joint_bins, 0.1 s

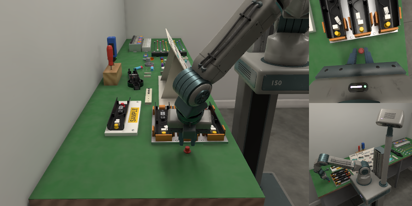R joints 21 65 -34 92 19 51 125, 357 -382 43, -42 2 -91, 6 100 0, 22. Torso joints 612. Base. Camera 995 -457 446, -91 -3 -40, -2 100 -1

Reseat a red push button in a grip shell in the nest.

135 121 135 136 131 115 115 52 128 128 128 128
